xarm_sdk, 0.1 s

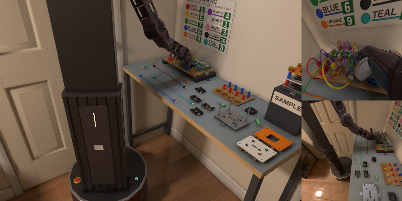R 346 -494 887, 69 32 -65, 43 -90 1, 3, tips 15 28 91, 15 49 92, 6 38 53, -9 36 47, -18 35 43. Base. Camera -1058 -228 1446, 85 -4 -53, -4 -100 1
arm.set_servo_cartesian([345.6, -493.8, 886.8, 178.7, -49.5, 26.4])
arm.set_gripper_position(30)
arm.move_thumb(14.7, 27.8, 91.0)
arm.move_index(15.4, 48.9, 91.9)
arm.move_middle(5.6, 37.6, 53.0)
arm.move_ring(-8.9, 35.9, 47.0)
arm.move_little(-18.3, 35.2, 43.0)
base.move(0.0, 0.0, 0.0)

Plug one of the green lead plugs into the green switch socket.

arm.set_servo_cartesian([345.6, -493.8, 886.7, 178.7, -49.5, 26.4])
arm.set_gripper_position(0)
arm.move_thumb(17.3, 46.9, 78.9)
arm.move_index(19.2, 31.0, 79.8)
arm.move_middle(5.7, 37.6, 52.9)
arm.move_ring(-9.0, 36.1, 46.7)
arm.move_little(-17.7, 34.4, 43.6)
base.move(-0.1, 0.0, 0.0)
